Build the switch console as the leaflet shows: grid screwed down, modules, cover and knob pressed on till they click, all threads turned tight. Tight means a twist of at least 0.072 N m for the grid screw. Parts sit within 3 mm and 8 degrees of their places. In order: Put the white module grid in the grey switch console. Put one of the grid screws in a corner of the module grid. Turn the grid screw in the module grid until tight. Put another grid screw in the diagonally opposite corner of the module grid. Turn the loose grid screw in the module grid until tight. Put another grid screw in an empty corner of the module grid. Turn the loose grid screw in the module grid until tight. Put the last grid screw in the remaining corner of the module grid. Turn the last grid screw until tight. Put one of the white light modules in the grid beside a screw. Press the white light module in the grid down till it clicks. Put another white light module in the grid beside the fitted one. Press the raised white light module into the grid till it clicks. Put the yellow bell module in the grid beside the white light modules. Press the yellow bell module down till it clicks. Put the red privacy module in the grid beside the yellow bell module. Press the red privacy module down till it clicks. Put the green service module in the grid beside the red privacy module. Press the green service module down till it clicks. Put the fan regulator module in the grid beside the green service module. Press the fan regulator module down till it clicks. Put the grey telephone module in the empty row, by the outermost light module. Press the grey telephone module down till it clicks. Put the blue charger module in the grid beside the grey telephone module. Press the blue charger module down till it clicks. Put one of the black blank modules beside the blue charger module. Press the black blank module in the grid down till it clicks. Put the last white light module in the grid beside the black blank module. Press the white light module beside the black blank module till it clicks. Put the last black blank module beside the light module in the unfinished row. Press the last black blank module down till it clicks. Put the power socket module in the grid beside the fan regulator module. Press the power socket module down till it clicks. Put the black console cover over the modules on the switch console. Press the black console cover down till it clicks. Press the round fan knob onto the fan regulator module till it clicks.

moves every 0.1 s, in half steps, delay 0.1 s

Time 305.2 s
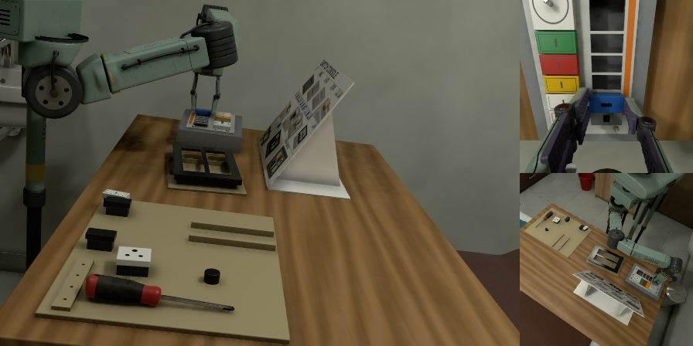C517 R472596701500600500400500498045e479543611

R500502500
hold
R500496500
R500490500
R500484500
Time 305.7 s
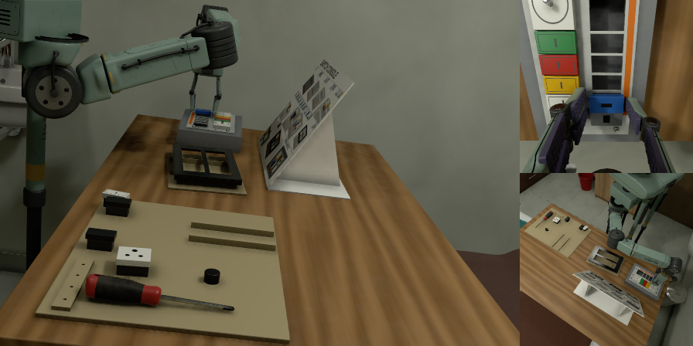C517 R473596701500600500400500498051e479543611

R500484500
R500490500
hold
hold
R500500500500500500469
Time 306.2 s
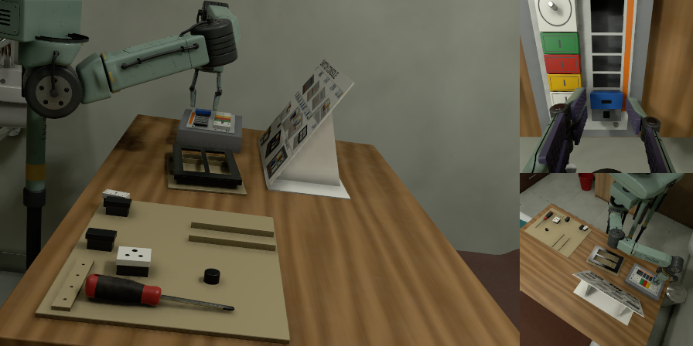C517 R473594701500600500400500498051e479542611

hold
hold
hold
hold
hold
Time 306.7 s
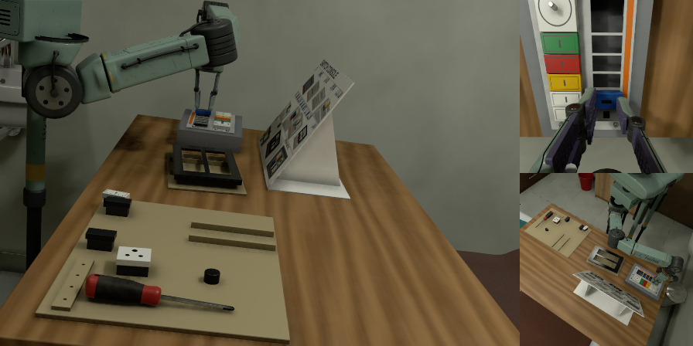C517 R473594701500600500400500498020e479542611

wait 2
R500504500
R500510500
R500518500
R500520500
R500522500
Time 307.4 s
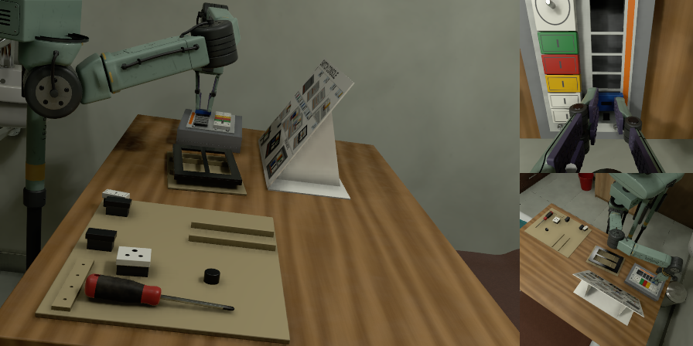C517 R472595701500600500400500498020e479543611

R500524500
R500524500
hold
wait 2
R500498500
R501478496500500500538
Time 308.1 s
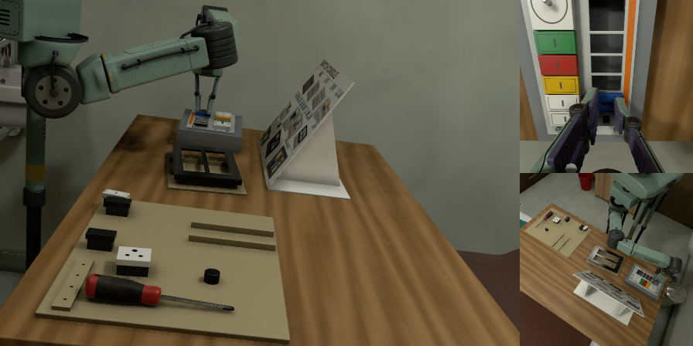C517 R472597701500600500400500498020e479543611

R502452476
R506438449
R511452414
R515472385
R515488372498500501500
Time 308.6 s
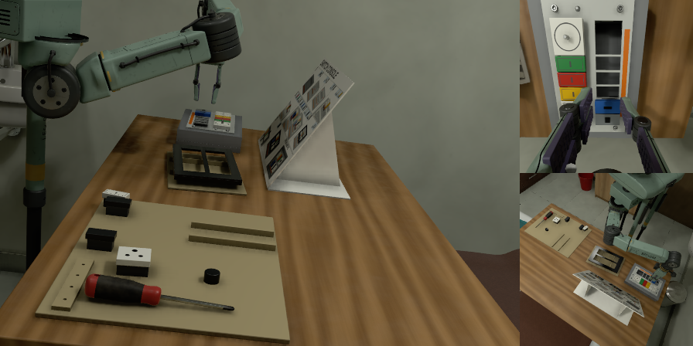C517 R474586688500600501400500498045e483536594

R513496366
R511500367
R511500365
R507500366e494512373
R506502369
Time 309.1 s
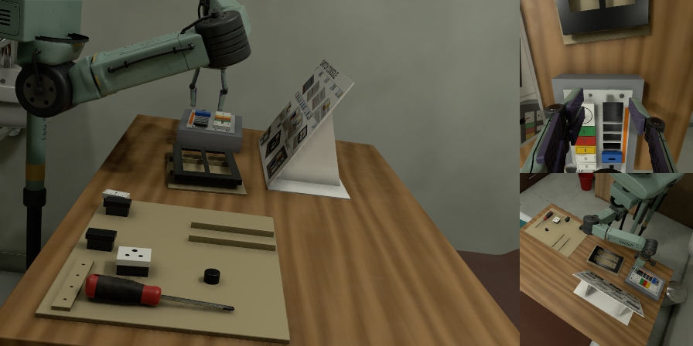C517 R477585653501600501400501498058e485536560

R505502367
R504500365
R501500367
R499500367
R495500368e432528382
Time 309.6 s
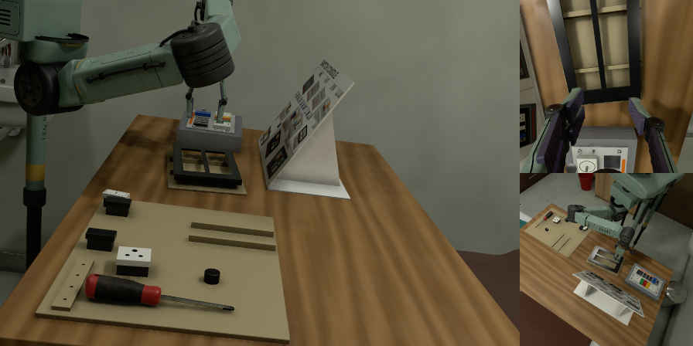C517 R478585618501600501400501498058e474542526

R493500369e410510387
R489502370e393502391
R486502367e376500397
R483500371e364496412
R479500372e356500425
